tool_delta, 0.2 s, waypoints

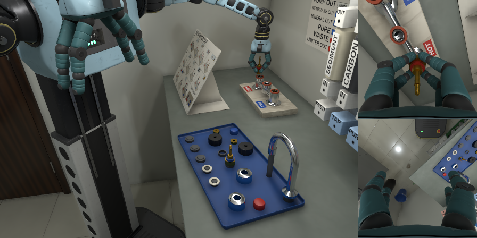R -126 141 411, 0 100 0, 61 0 79, 112, tips 19 -66 131, 19 66 131, -19 66 131, -19 -66 131. L 328 452 1162, -1 100 -2, -94 -1 34, 3, tips 19 9 130, 19 -10 130, -19 -10 130, -19 10 130. Base. Camera 586, -4 51 86, 100 7 0

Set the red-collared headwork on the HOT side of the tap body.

R500500500500500500500 L474494504501498496497t499497499i501508497m501506497r501492497 B500500500
